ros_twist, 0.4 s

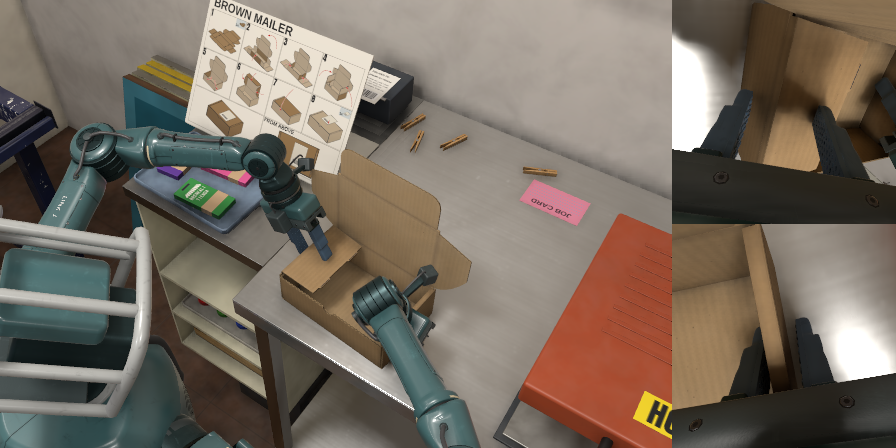R 497 -219 20, 48 -4 -88, 2 -100 6, 21. L 486 0 79, 7 -43 -90, 1 -90 43, 52. Base. Camera -92 -545 1041, 51 43 -75, 64 -76 0

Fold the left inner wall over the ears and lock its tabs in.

right_twist: {linear: {x: 0.000, y: 0.000, z: 0.000}, angular: {x: 0.00, y: 0.00, z: 0.00}}
right_gripper: {position: 0.021}
left_twist: {linear: {x: 0.009, y: -0.018, z: -0.031}, angular: {x: 0.57, y: -0.32, z: 0.09}}
left_gripper: {position: 0.052}
cmd_vel: {linear: {x: 0.000, y: 0.000}, angular: {z: 0.000}}
